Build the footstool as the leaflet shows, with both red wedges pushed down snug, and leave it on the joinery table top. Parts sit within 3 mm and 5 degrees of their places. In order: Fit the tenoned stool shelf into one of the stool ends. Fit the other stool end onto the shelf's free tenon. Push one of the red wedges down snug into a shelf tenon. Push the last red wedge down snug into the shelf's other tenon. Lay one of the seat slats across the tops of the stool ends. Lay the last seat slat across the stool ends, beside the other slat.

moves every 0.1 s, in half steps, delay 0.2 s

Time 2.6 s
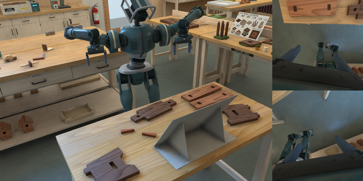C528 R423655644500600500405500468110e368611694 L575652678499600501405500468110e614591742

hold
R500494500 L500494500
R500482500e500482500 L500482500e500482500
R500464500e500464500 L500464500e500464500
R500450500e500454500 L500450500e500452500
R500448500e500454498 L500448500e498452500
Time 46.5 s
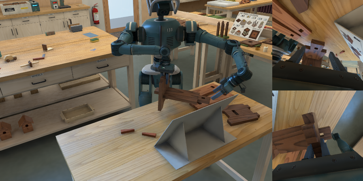C528 R537671592500600500407500536020e465617612 L605678564436573527462501408080e648626623

L585496529499480484493
L598508532499478482500
L600516534501476482493
L600524536499474482500
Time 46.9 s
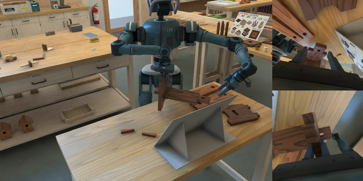C528 R537671592500600500407500536020e465617612 L617675567440578520472503404066e655623631

L598528534499476482500
L598530534499476484497
L596532533497476484500
L596536533497476484500
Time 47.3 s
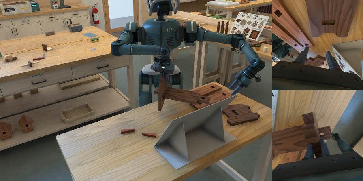C528 R537671592500600500407500536020e465617612 L638680574448585509490505401059e663621644

L594540533497476484500
L590546532495476487500
L581548527496478489500
L557546520497486493500
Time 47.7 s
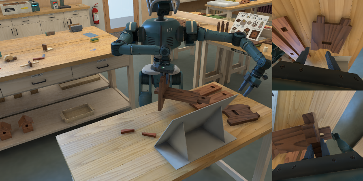C528 R537671592500600500407500536020e465617612 L657687581457590500508503400056e667621653

L533538512499492494500
L515524505499496496500
L504508501
hold
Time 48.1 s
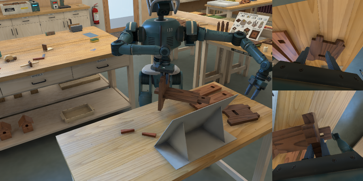C528 R537671592500600500407500536020e465617612 L670697585463593493519500402056e668622657

hold
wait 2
L498498500
hold
hold
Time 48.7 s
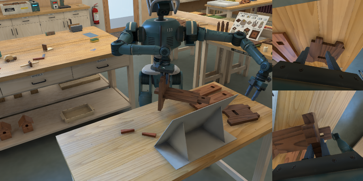C528 R537671592500600500407500536020e465617612 L670698585464593492520500402056e668622657

hold
L496522499
L493546497e494510479
L495562497e489514476
L499562496e487518476
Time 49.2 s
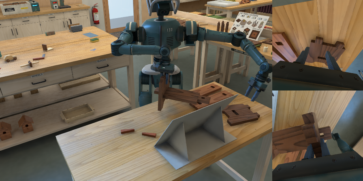C528 R537671593500600500407500536020e465617612 L669703585463593493520500402056e668623655

L498560500e488522478
L498550502
L500528502
L500516502500500498493
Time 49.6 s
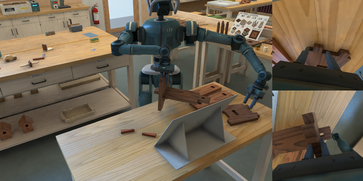C528 R537671592500600500407500536020e465617612 L669713584463593492520500402056e666626651

hold
L500516500500500498493
hold
L498516502502500498493
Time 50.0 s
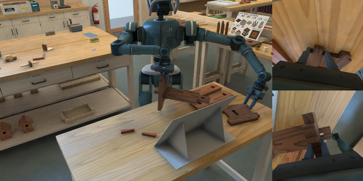C528 R537671593500600500407500536020e465617612 L669714584463592492521499402046e665627650

hold
L498496500500500500493
L498496500
L500498500500500500493
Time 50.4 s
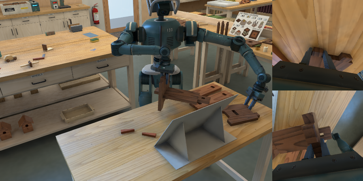C528 R537671592500600500407500536020e465617612 L669716584463593492521500402032e665628650

hold
hold
L500498500500500500504
hold
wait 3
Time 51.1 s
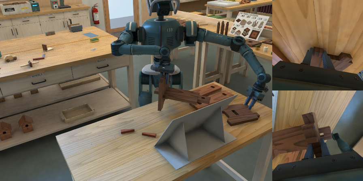C528 R537671592500600500407500536020e465617612 L669716584463593492521500402032e665628650

L496472501
L492446500
L483420497
L475410495
L466404490
L457408490
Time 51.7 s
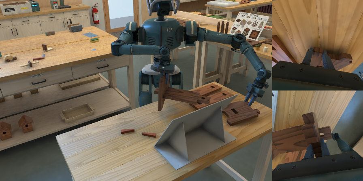C528 R537671592500600500407500536020e465617612 L667705584464593493521500402032e668622655

L447414488
L439420487
L432428485
L426434484498500502500
